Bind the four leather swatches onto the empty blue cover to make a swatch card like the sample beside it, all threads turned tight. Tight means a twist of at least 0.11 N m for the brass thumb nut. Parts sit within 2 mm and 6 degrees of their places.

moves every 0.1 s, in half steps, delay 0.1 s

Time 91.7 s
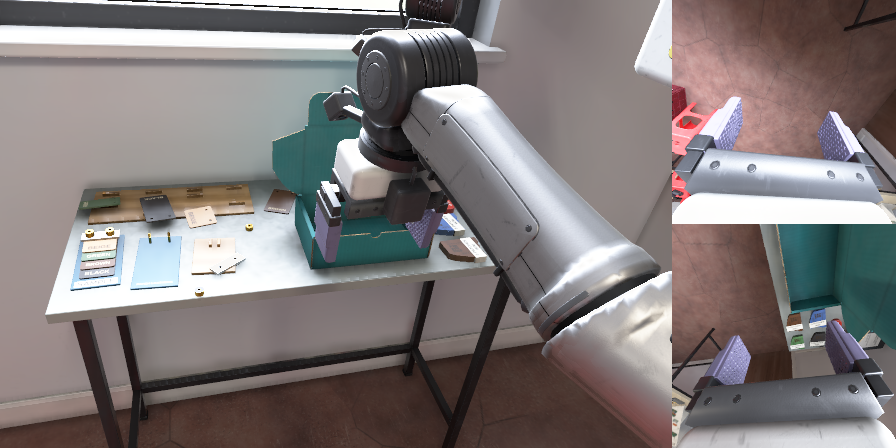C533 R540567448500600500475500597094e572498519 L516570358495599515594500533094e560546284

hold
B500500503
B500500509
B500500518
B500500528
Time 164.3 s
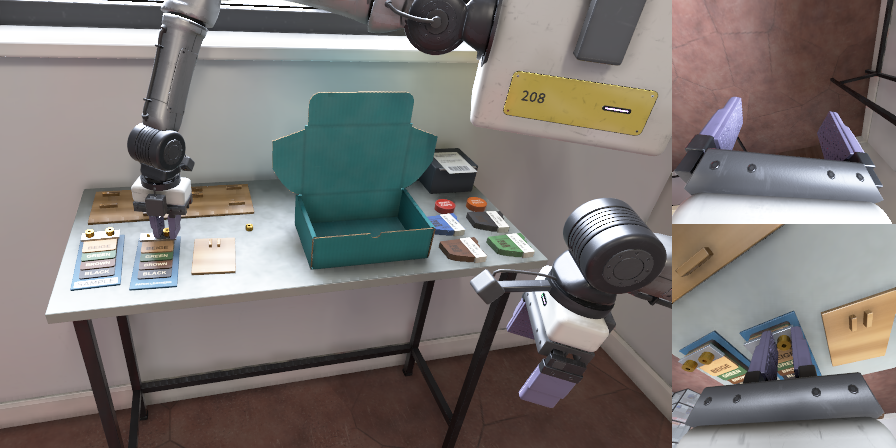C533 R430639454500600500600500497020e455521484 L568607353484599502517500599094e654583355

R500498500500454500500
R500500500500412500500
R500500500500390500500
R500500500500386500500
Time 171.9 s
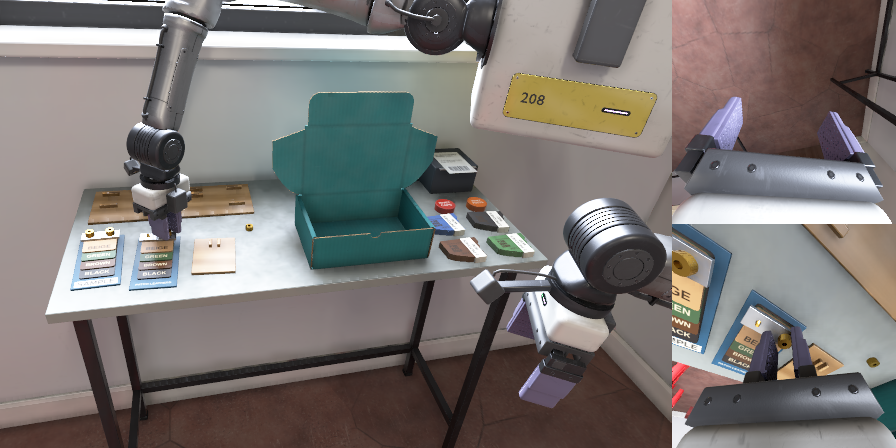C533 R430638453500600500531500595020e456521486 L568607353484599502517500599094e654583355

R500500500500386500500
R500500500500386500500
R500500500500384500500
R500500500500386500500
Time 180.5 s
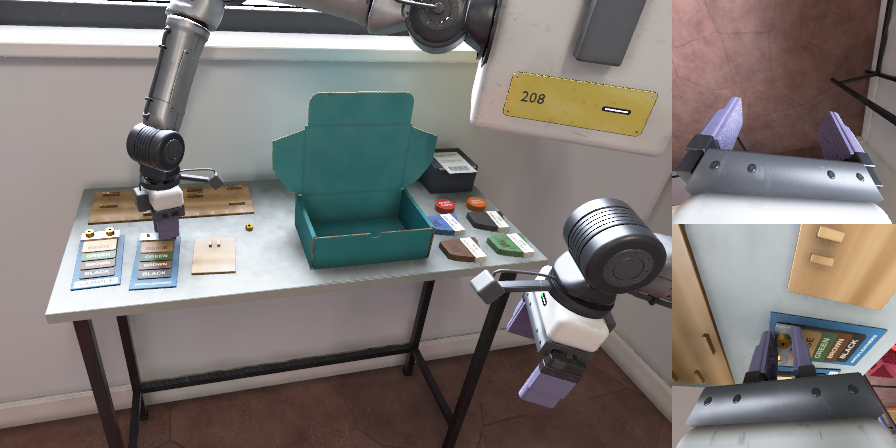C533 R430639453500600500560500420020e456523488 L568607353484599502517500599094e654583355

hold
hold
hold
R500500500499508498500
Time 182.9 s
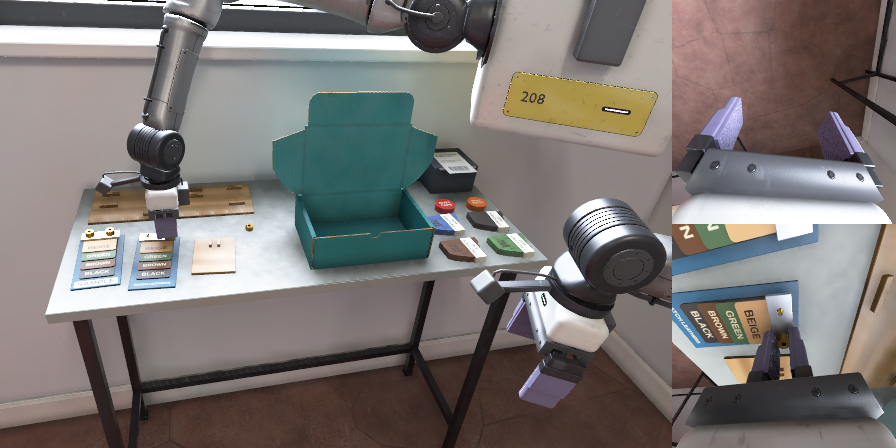C533 R430639453500600500482500598015e456522486 L568607353484599502517500599094e654583355

R500504500500614500500
R500504500500616500500
R501504502500616500500
R501504502500616500500
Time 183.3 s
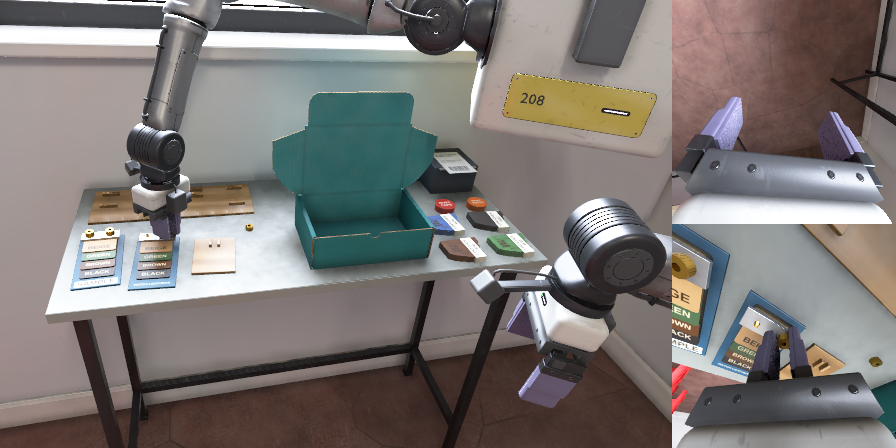C533 R430639453500600500561500579015e455521485 L568607353484599502517500599094e654583355

R501504502500616500500
R501504502500608500500
R503504501500570500500
R503504501500528500510
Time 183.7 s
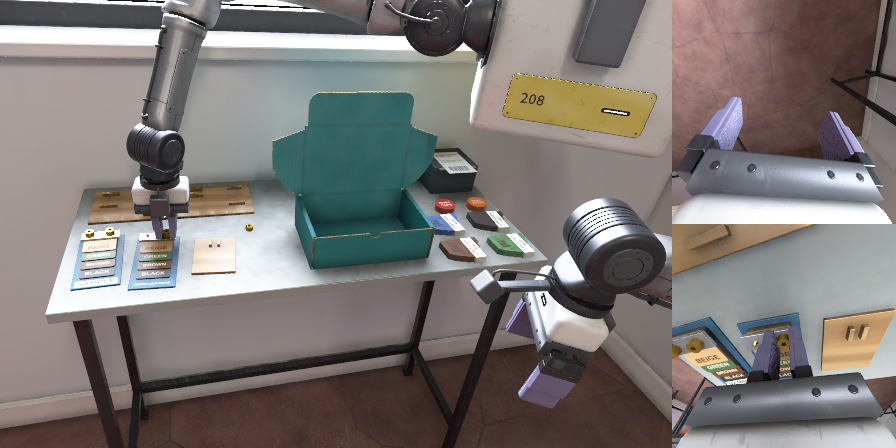C533 R430639453500600500600500509015e455521484 L568607353484599502517500599094e654583355

R503502501500504500505
R503500501
hold
hold
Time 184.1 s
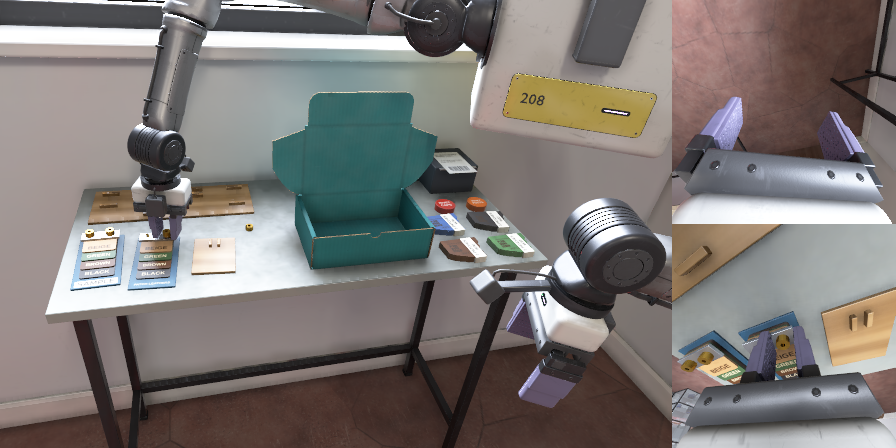C533 R431639453500600500600500497025e455521484 L568607353484599502517500599094e654583355

hold
hold
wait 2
R498500501
R497500499502494499500
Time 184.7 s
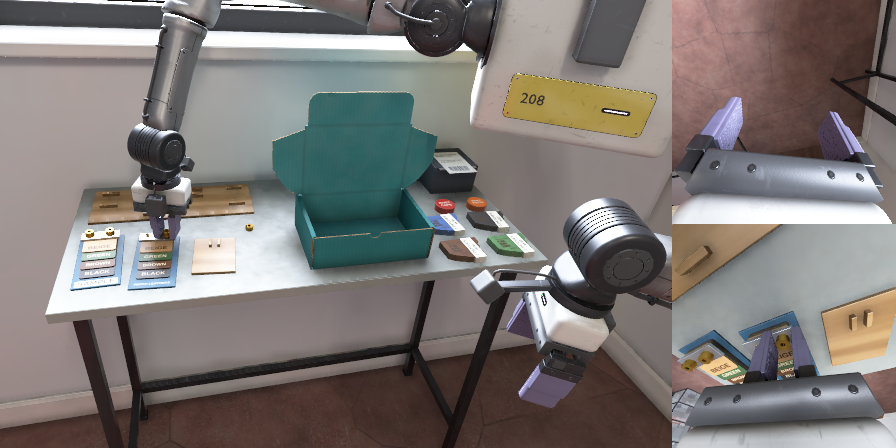C533 R430639453500600500600500497020e455521484 L568607353484599502517500599094e654583355

R497500499502454499500
R499500498499410498500
R500500500499388498500
R501500502500384500500
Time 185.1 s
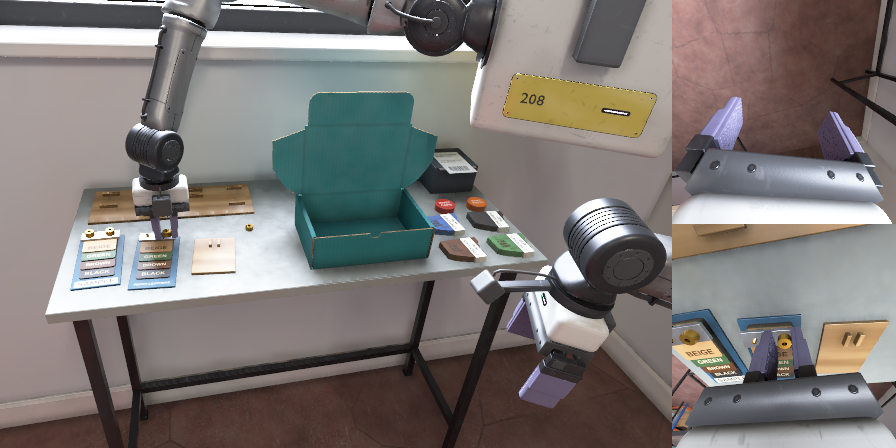C533 R430639453500600500587500550020e455521485 L568607353484599502517500599094e654583355

R501500502500384500500
R500500500500384500500
R500500500500384500500
R500500500500384500500
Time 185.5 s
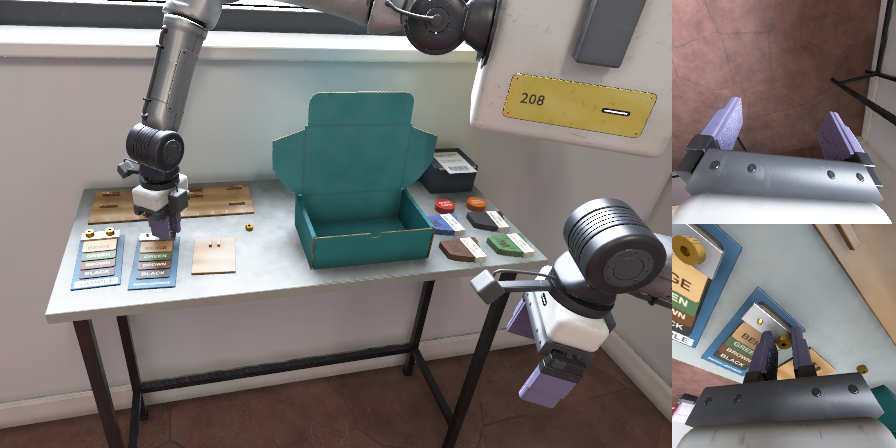C533 R430639453500600500519500598020e455522486 L568607353484599502517500599094e654583355

R500500500499384498500
R500500500499384498500
R500500500500384500500
R500500500500384500500
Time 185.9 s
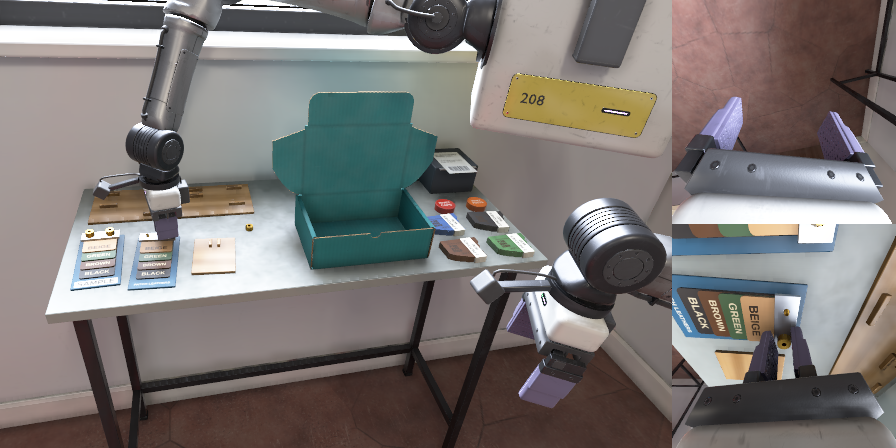C533 R430639453500600500438500579020e456522486 L568607353484599502517500599094e654583355

R500500500500384500500
R500500500500386500500
R499500498500386500500
R500500500500384500500
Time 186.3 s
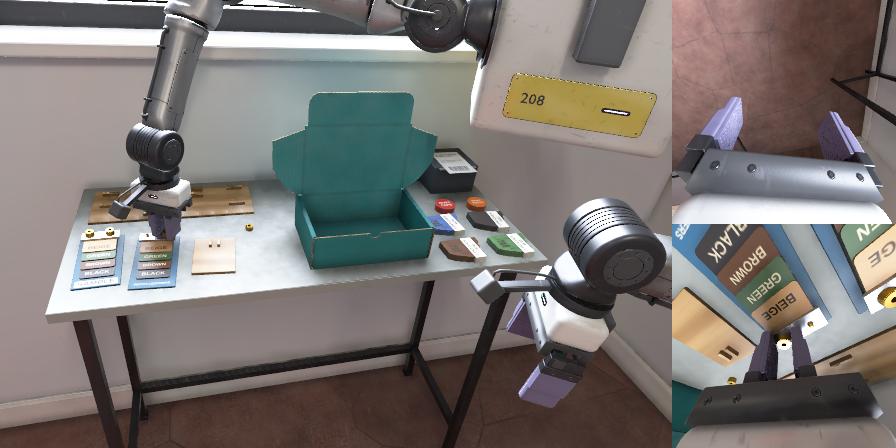C533 R430639453500600500400500505020e456522487 L568607353484599502517500599094e654583355

R500500500500384500500
R500500500500384500500
R500500500500384500500
R500500500500384500500
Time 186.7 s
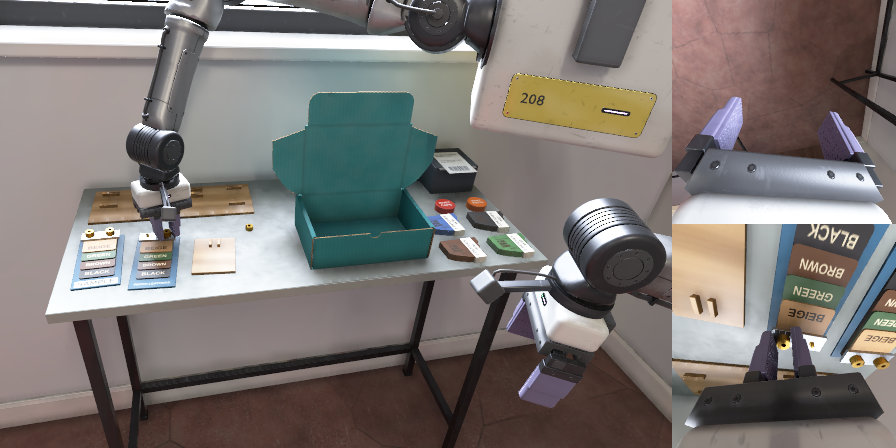C533 R430639453500600500423500436020e456523487 L568607353484599502517500599094e654583355

R500500500500384500500
R500500500500392500480
R500500500500432500500
hold
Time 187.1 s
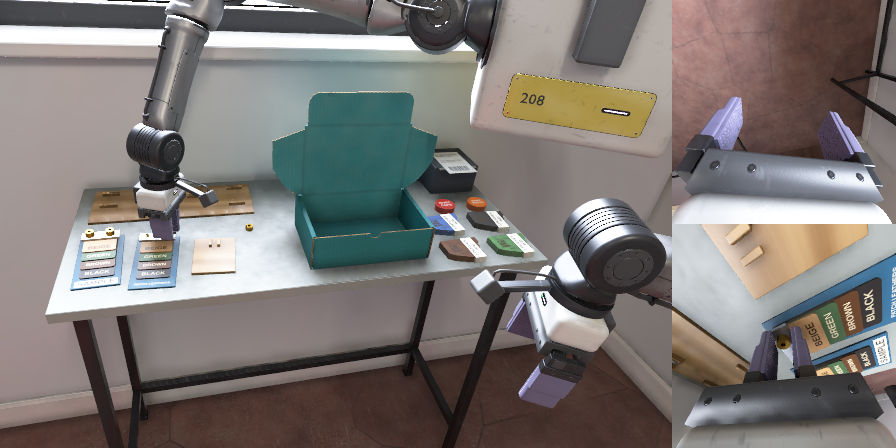C533 R430639453500600500492500400020e456523488 L568607353484599502517500599094e654583355

R500500500500496500500
hold
hold
R500500500500508500500
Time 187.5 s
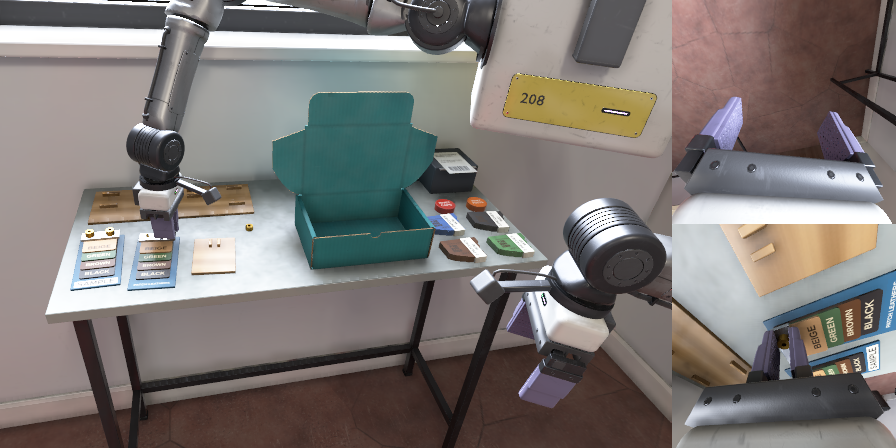C533 R430639453500600500497500400015e456523488 L568607353484599502517500599094e654583355

R500506500500548500500
R500510500500592500500
R500512500500614500500
R501510502500618500500
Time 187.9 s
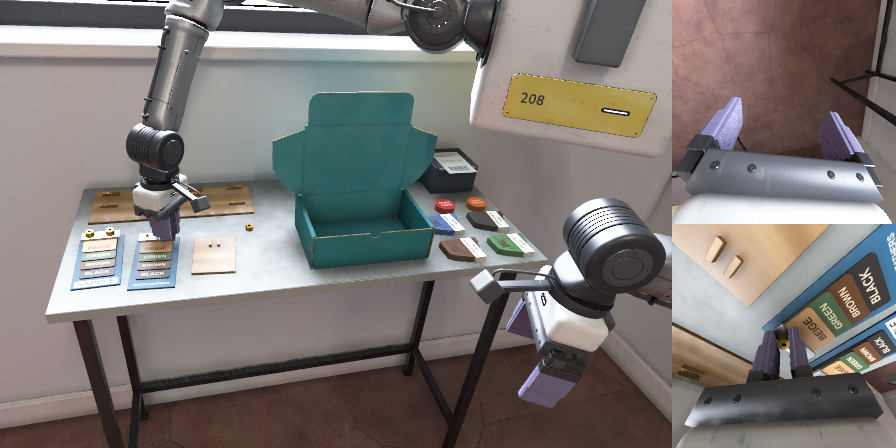C533 R430639453500600500454500411016e456523488 L568607353484599502517500599094e654583355

R501508502500618500500
R500508500500618500500
R500508500500620500500
R500506500500620500500
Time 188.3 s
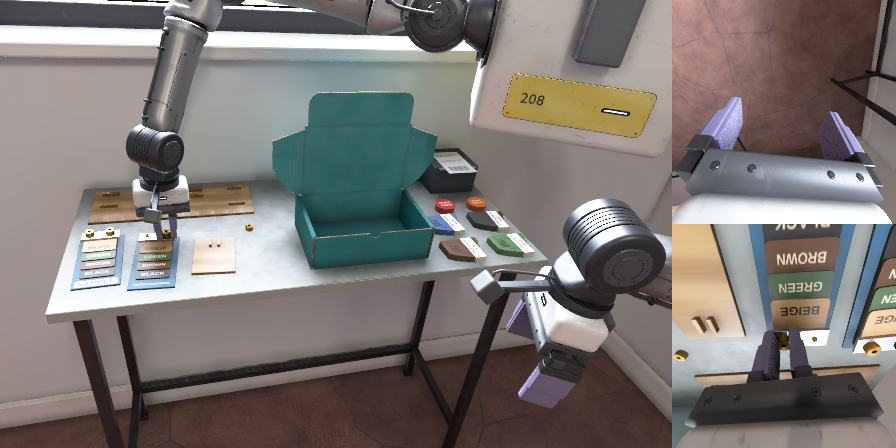C533 R430640453500600500401500489015e456523487 L568607353484599502517500599094e654583355

R500506500500618500500
R500506500500618500500
R500504500500620500500e500508504
R500504500500612500500
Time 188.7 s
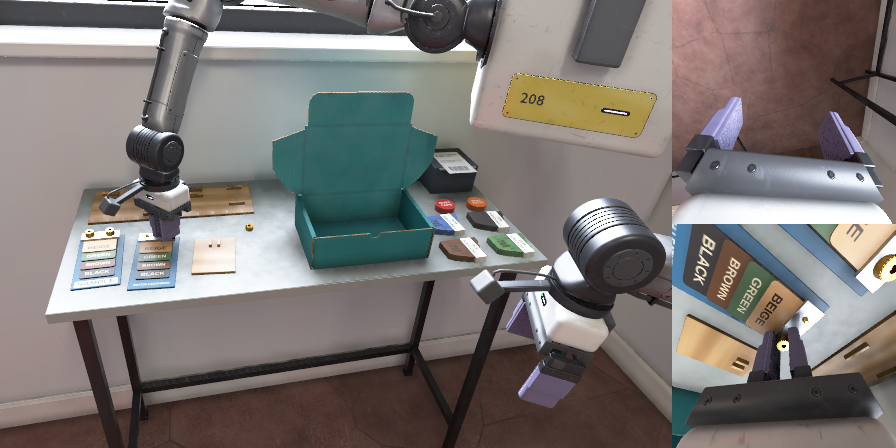C533 R430640453500600500427500568014e456523487 L568607353484599502517500599094e654583355

R500504500500572500500
hold
hold
hold
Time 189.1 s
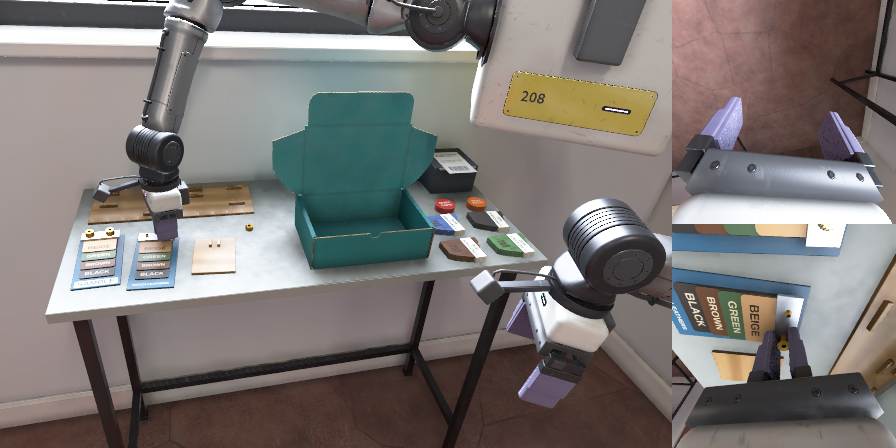C533 R430640453500600500452500588014e456523487 L568607353484599502517500599094e654583355

R501510502500528500500
R501512502500556500500
R501514502502566499500
R503512501502566499500
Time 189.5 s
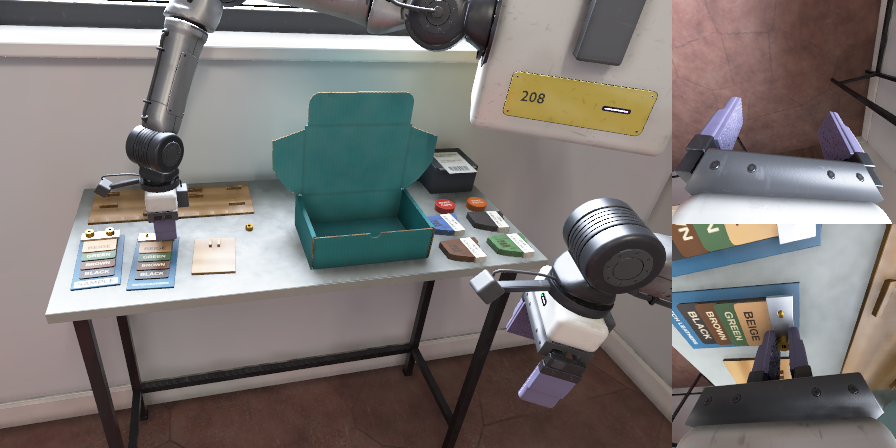C533 R430640453500600500476500597015e456523487 L568607353484599502517500599094e654583355

R503512501500566500500
R504512500500562500500
R504512500500540500500
hold
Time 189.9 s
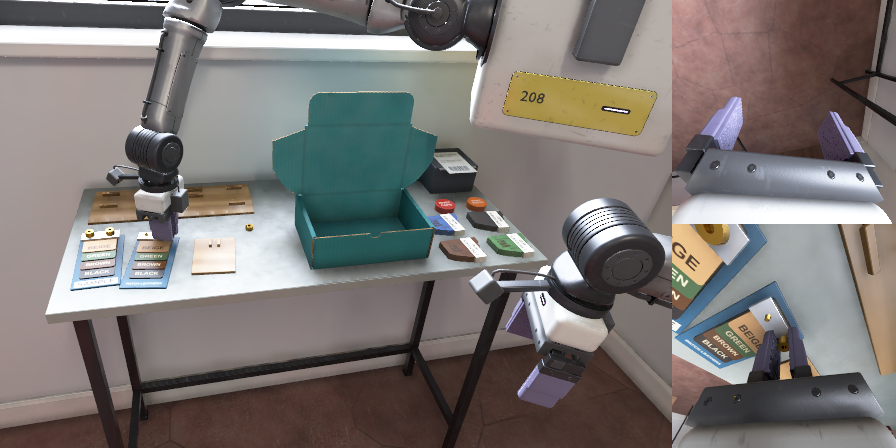C533 R430640453500600500521500598014e455524486 L568607353484599502517500599094e654583355

hold
hold
R502502499
hold
R502502499
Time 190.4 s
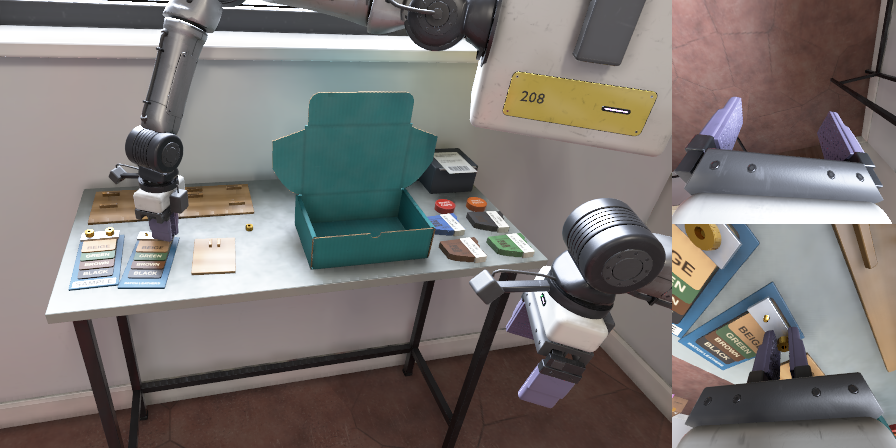C533 R430640453500600500524500597014e455523486 L568607353484599502517500599094e654583355

R503502501
R500500500
L503500501
hold
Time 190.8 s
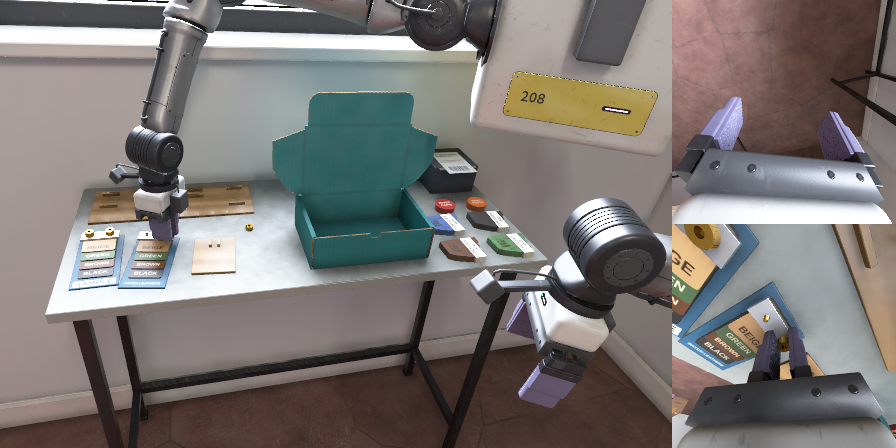C533 R430640453500600500524500597014e455523486 L568607353484599502517500599094e654583355

hold
R500500500500500500510
R500500500500500500506
hold
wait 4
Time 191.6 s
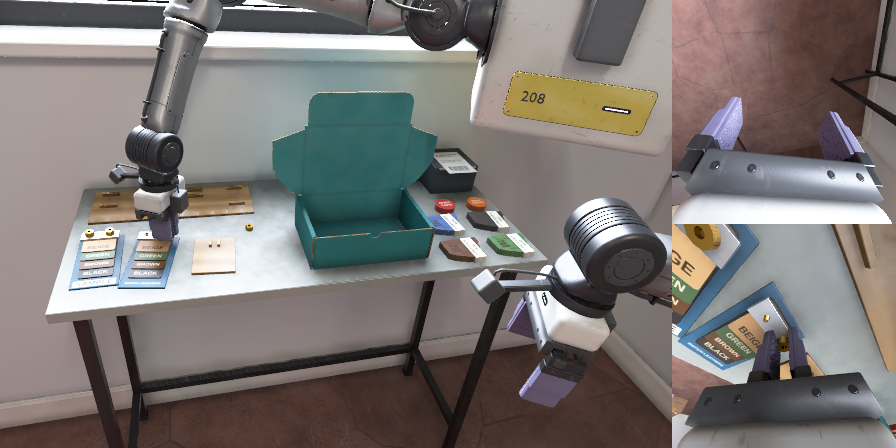C533 R430640453500600500524500597020e455523486 L568607353484599502517500599094e654583355

hold
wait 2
R503492501
R504482500
R505478502502494499500
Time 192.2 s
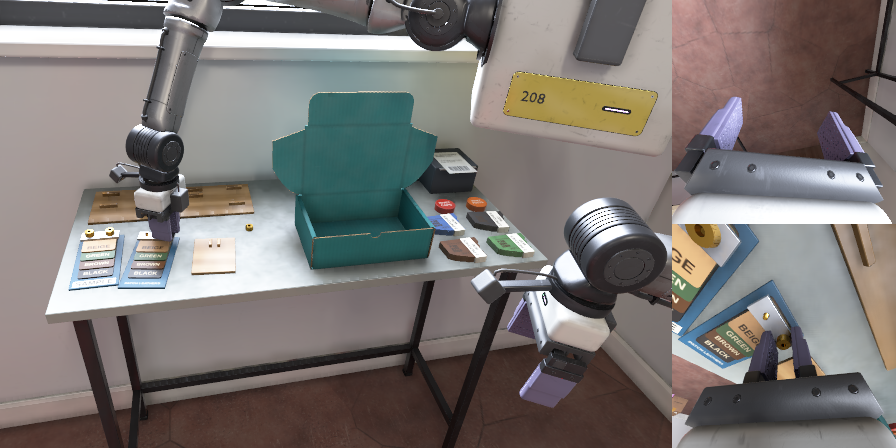C533 R430639453500600500523500597020e456523487 L568607353484599502517500599094e654583355

R506478504503486501507
R511478506503470503500
R519478509505456502500
R525482513510440502500
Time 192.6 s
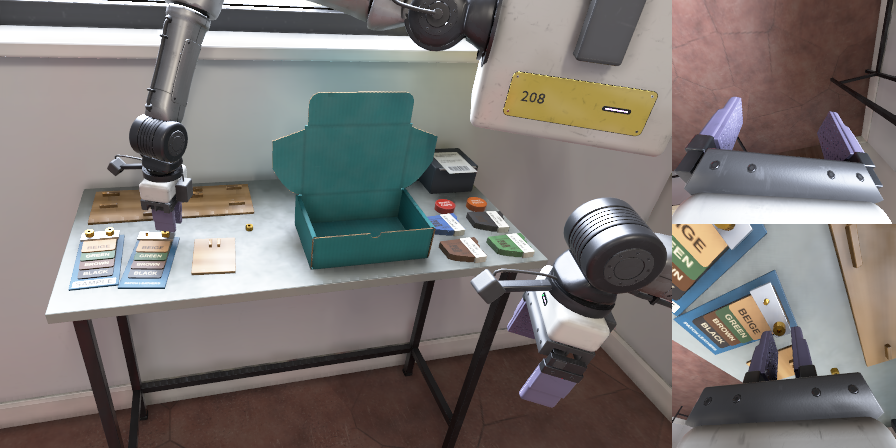C533 R432634454499600502508498600020e456518487 L568607353484599502517500599094e654583355

R531486517512428502500
R536490519511420500500
R538496518512418497500
R540498518514416496500
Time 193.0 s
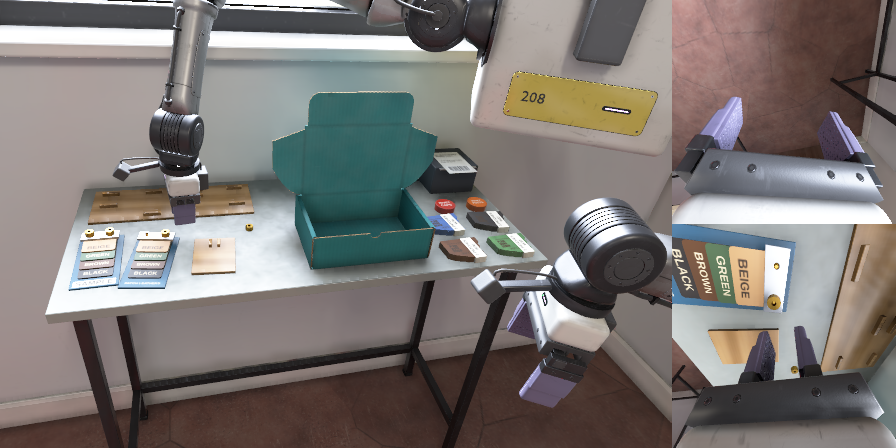C533 R440631458495599509448490585027e457512487 L568607353484599502517500599094e654583355

R541502519513418494500
R547504523513424490500
R555506527513434486500
R565508529513448484500
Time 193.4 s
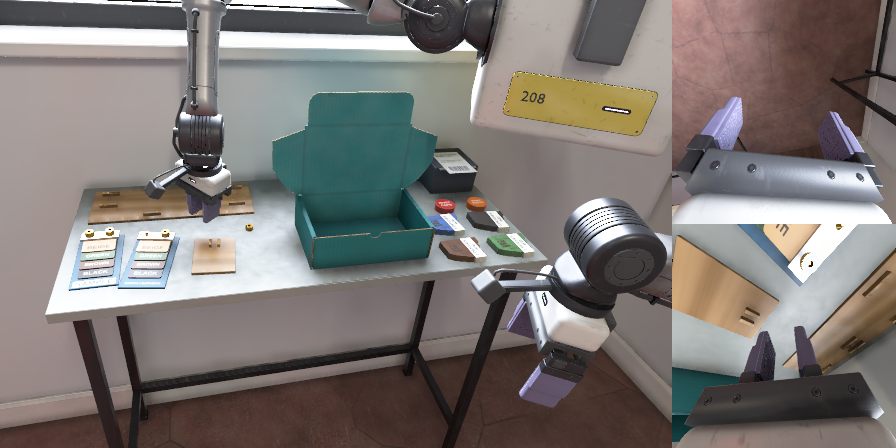C533 R450632463494599515410488542027e457510486 L568607353484599502517500599094e654583355

R570512531512462482500
R568514532512478482500
R562512528511492485500
R545508520509500490500
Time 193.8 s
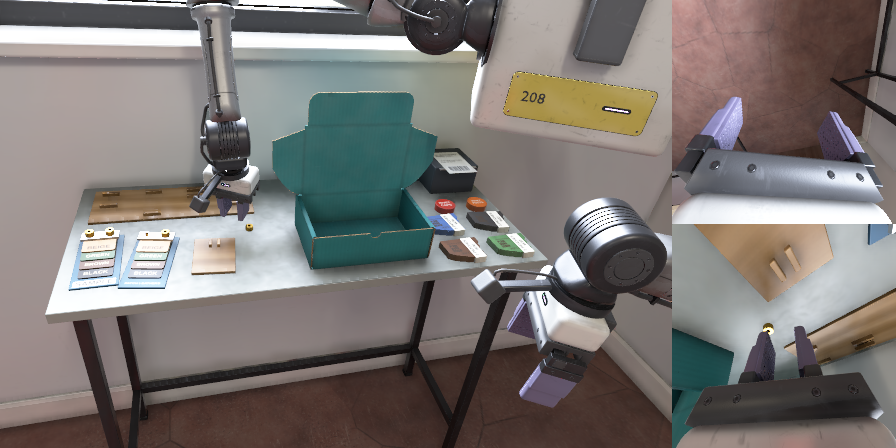C533 R463634469502597522403496524027e457511485 L568607353484599502517500599094e654583355

R530506513506502493500
R513504505
hold
R500500500
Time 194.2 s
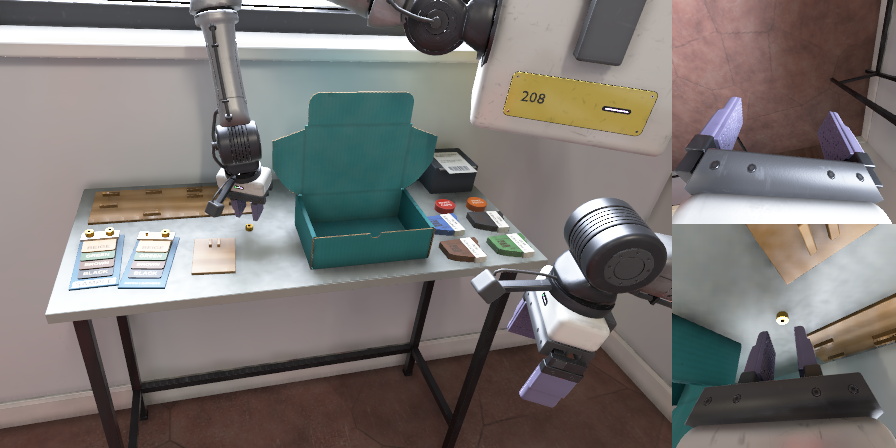C533 R468635471506597525403500524027e456513485 L568607353484599502517500599094e654583355

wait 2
R501504502
R500508504
R501516506
R501522506
R502524506
